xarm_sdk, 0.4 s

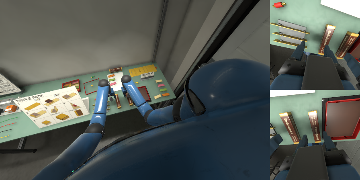R 498 -192 101, 0 0 -100, -15 -99 0, 55. L 541 -35 101, 0 0 -100, -17 -99 0, 68. Base. Camera 90 -35 869, 46 -26 -85, -50 -87 0
right.set_servo_cartesian([497.7, -191.6, 101.2, -179.8, 0.0, -8.4])
right.set_gripper_position(497)
left.set_servo_cartesian([541.3, -34.8, 101.1, -179.9, 0.1, -9.8])
left.set_gripper_position(615)
base.move(0.0, 0.0, 0.0)

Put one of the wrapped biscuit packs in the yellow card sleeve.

right.set_servo_cartesian([494.4, -194.6, 43.4, -179.8, 0.2, -8.9])
right.set_gripper_position(443)
left.set_servo_cartesian([541.8, -34.8, 100.9, -179.9, 0.1, -9.8])
